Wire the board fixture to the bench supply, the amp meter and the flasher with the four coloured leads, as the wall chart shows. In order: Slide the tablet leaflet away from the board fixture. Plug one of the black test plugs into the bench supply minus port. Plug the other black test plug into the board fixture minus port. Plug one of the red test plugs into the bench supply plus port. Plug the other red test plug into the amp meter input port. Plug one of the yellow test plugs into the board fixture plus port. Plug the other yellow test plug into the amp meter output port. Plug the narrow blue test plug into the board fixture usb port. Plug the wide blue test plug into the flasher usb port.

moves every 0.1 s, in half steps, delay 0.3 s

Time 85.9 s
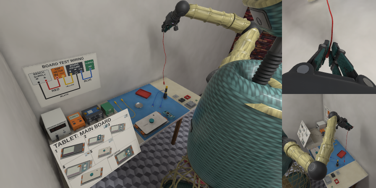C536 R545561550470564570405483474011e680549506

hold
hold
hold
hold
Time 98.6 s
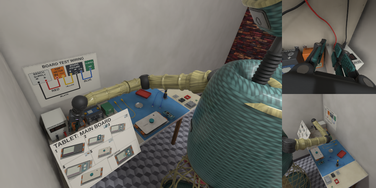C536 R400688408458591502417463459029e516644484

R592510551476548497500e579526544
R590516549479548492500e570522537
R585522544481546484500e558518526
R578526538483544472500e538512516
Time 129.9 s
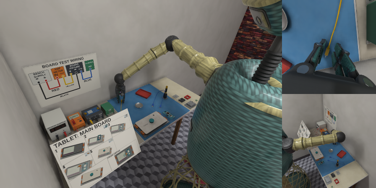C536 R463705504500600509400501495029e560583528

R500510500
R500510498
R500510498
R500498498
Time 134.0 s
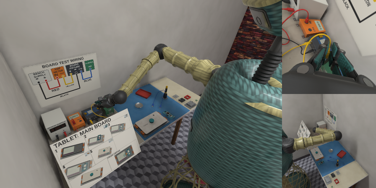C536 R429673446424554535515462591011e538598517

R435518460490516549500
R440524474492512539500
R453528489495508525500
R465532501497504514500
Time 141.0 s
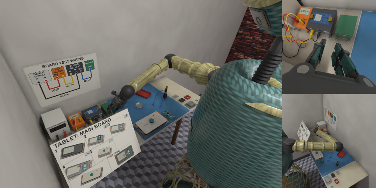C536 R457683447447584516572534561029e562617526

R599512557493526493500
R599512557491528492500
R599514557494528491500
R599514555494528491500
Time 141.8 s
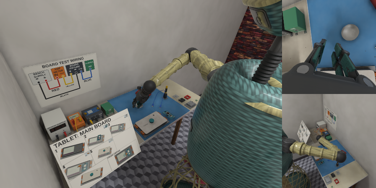C536 R500688472463590523592532523029e605606536

R598514552482526486500
R600514553479526483500
R600512553475526481500
R594516550472524478500e578450475
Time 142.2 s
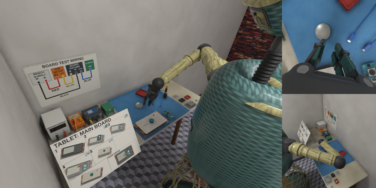C536 R520691483473594523596527504029e627597535

R581520545471522480500e555454479
R564524535477518483500e536470485
R542526523484512487500e518492493
R524526513491506492500e504502499
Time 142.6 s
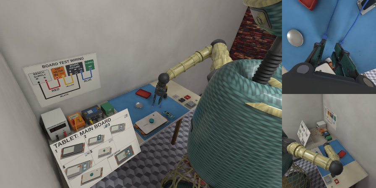C536 R544695496491599506597510479029e648586530

R509522506e493500503
R502514500e493504503
R500504498500500500500e494502501
Re498500500
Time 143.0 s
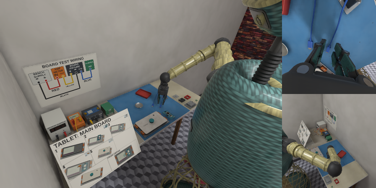C536 R552701501499600496596500471029e653582528

hold
hold
hold
hold
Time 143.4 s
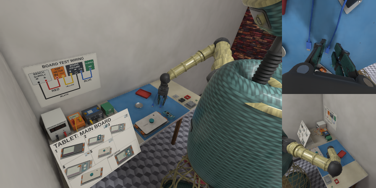C536 R552702500499600496596500471029e653582528

hold
R498502498509500498500
R499506496518500493500
R497508493522500492500
R498508491524502493500
R498508491522502494500
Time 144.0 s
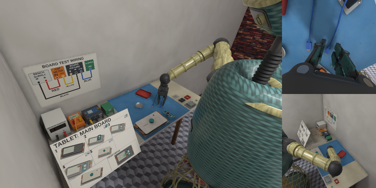C536 R552702500500600500596500471029e652583529

R499508496513500496500
R500510498
R502512498
R500512498
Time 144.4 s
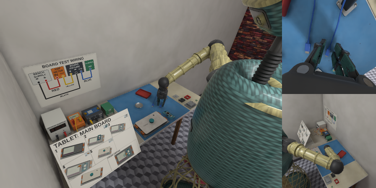C536 R552704499505599515595500470029e645587531

R500510498
R500510498
R500510500
R500510500
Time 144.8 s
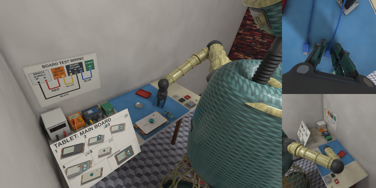C536 R552707499505599516596500470029e643589532

R500500500
hold
hold
hold
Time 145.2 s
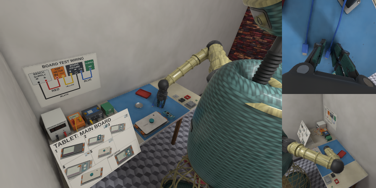C536 R552708499505599516596500471029e642589532

hold
hold
R498500498500500500471
hold
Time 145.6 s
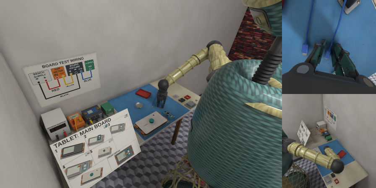C536 R552708499505599516596500471029e643589532

hold
R500498500
hold
hold
hold
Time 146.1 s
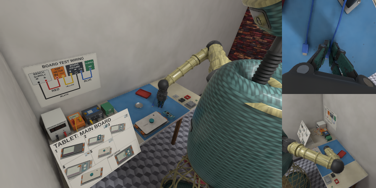C536 R552708499505599516596500471012e642589532

hold
R500492498
R500482498500498500500
R495466495500492500500
R487450491502482500500
R478438485504468503500
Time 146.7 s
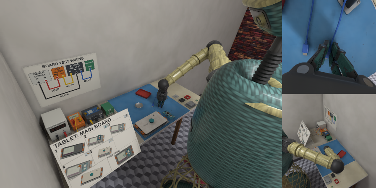C536 R552708499505599516596500470012e643589532

R469434482505454503500
R455430483509444506500
R446430485509436504500
R439430490511434504500
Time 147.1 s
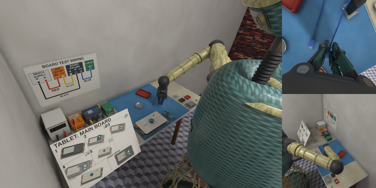C536 R549697497502598518599501485012e646587531

R434432493514434503500
R431436490516434503500e476504507
R430440484516434501500e467506510
R432450474515434497500
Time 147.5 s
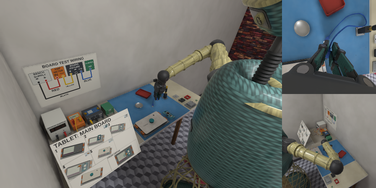C536 R538682494489597523595503531012e646587531

R432460462515434495500
R432474452515434495500
R436484442515436495500
R440492435515436495500
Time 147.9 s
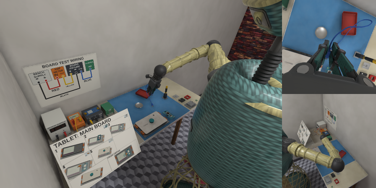C536 R523669491477594525568497573012e639589533

R441496431518434493500
R445498430520436494500
R447500430519436496500e418534502
R450502435519436496500e423536497
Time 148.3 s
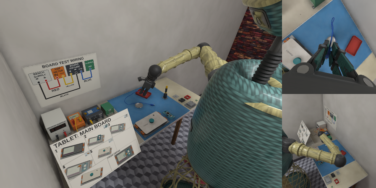C536 R508665479470593522524485596012e622596536

R450504437519436496500
R446512442521436498500
R440520451523438498500
R437530459525438497500
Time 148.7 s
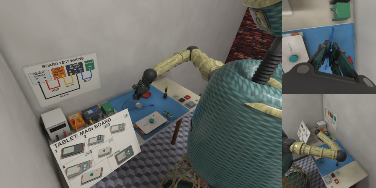C536 R496665464463591520475470592012e603604536

R436540465525438497500e432532482
R435546468526438495500
R436548473524440491500
R436548473522440484500
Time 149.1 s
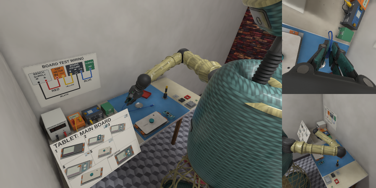C536 R483669453457589516435457563012e586609534

R438548473519440477500e427512477
R442548474516442473500
R442548474514442472500
R442546474512440470500
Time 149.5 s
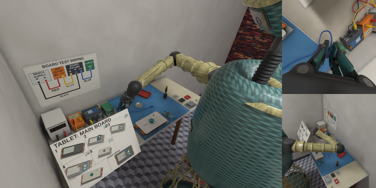C536 R469680446458590512412456518012e570614530

R446546475508442469500e417504459
R447544479504446470500e423512456
R447542487504452472500e429510457
R453536499502464480500e444506464
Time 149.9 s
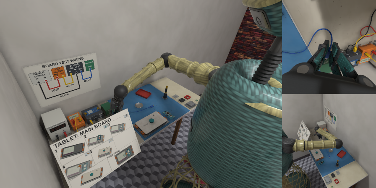C536 R456691441475596507407477472012e552615522

R462528509501476486500e462506474
R472518517501486494500e479508483
R480510520
R487504516
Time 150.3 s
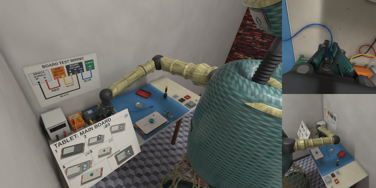C536 R444701438493600504420497440012e536617513

R492500509500500500500
hold
hold
hold
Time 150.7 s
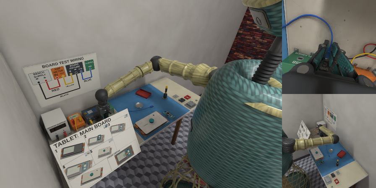C536 R439704442496600504424499435012e534618511

hold
hold
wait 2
R498500502
R493498505
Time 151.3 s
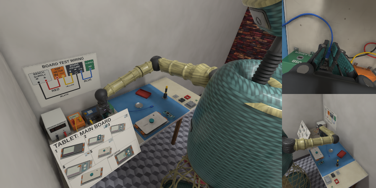C536 R439704442496600504424500435012e534617511

R493498507
R493498507
R493498507
R493498507
R493500507
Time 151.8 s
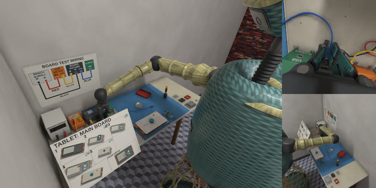C536 R438703443496600504424500435012e533617511

R493500507
R493498507
R494498507
R492500509
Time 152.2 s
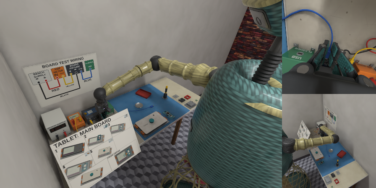C536 R436703445496600504424500435012e533617511

R489500512
R487500516
R484500517
hold
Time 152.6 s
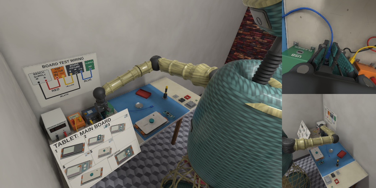C536 R435703446497600503424500435012e533617511

R498502502500500500500
R498502502502500502500
hold
hold
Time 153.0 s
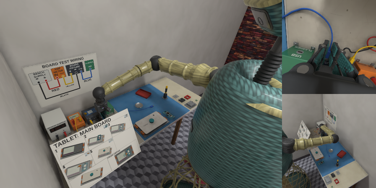C536 R435703446498600502424500435012e532617510

hold
hold
R500496502504500503500
R499496504
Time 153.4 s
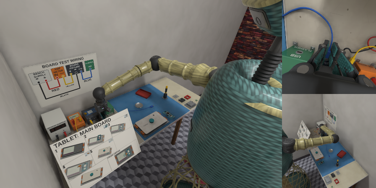C536 R435704446497600502424500435012e532617511

R497496505504502503500
R494496509504502503500
R491496513
R489496514
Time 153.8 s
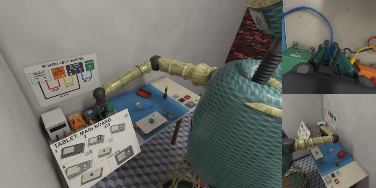C536 R435704446497600503424500435012e532617511

R487496516
hold
hold
R497496504
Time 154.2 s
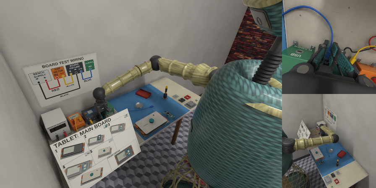C536 R435704447497600504424500435012e532616511

R502496498
R503494496502500502500
hold
hold
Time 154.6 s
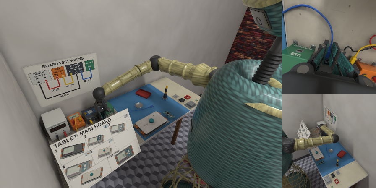C536 R434704447496600505424500435012e532616511

R500498498
hold
hold
hold
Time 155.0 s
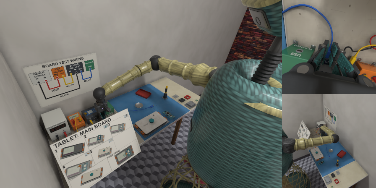C536 R434704447496600505424500435012e532616511

R500500498
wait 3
R500498498500500500518
hold
hold
R500500500
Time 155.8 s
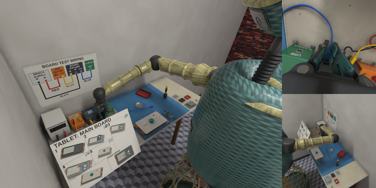C536 R434704447495600505424500436012e532616511

R500498500
R503490496
R505478495
R511466494500502502500
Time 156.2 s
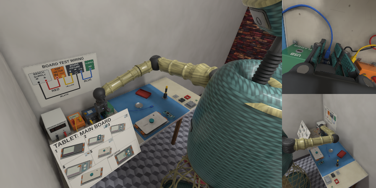C536 R434704447495600505424500436030e532616511

R518458493501504506500
R531454500501512516500
R544456513501520527504e569490544
R558466526501528537500e595500554
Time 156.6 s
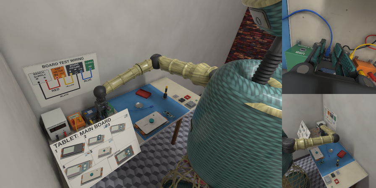C536 R436700446495600505423499436030e533614512

R569474534501536543500
R576480540497540544500
R581484543496542540500
R587486546492544531500
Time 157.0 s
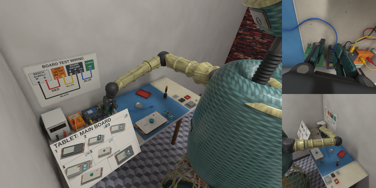C536 R447690450472596509415480451034e548611521

R591490547488546520500e608500530
R594494550486546509500e602498523
R594498552483548503500
R594502552482548500500
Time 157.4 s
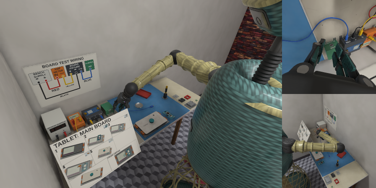C536 R465686460452586518413455481034e573611531

R594506550482548498500
R596512550480548496500
R596516550481548492500
R592520549478548485500
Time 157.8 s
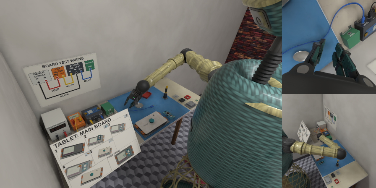C536 R486686471457587523414452519034e595608535

R591522547476548479500
R589524544473548472500
R583526541472546468500
R571530535475538471500
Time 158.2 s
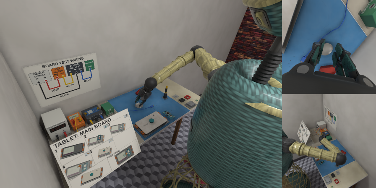C536 R507690482472593522425464556034e614602537

R556534528481530474500
R539534518486522481500
R522530511492512488500
R509522504497506495500
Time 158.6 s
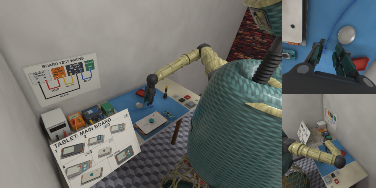C536 R524696490497600509442491581034e626597536

R502512498498502498500
R498504500
R498502500
hold
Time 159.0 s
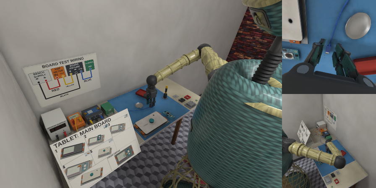C536 R528701493504600503449500586034e627597535

hold
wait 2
R500504500
R498508500
R498510498
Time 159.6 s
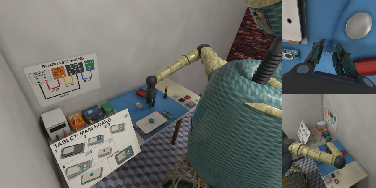C536 R528702493505600503449500586034e626597536

R498510498
R498510498
R498510498
R500510500
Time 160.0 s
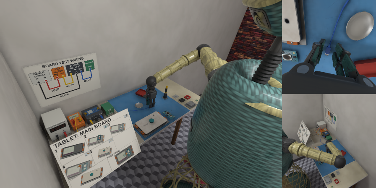C536 R528704493505600503449500586034e626598536

R500510500
R500510498
R500510498
R500510498
